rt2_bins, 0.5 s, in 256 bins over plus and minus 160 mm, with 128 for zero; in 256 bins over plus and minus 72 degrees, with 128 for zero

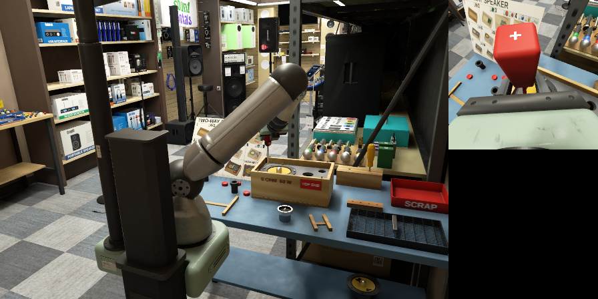R 654 -53 253, 67 43 -60, 54 -84 0, 42. Base. Camera -688 -463 655, 86 40 -31, 40 -91 -4

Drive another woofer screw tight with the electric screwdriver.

0 133 133 119 128 128 128 180 128 128 128
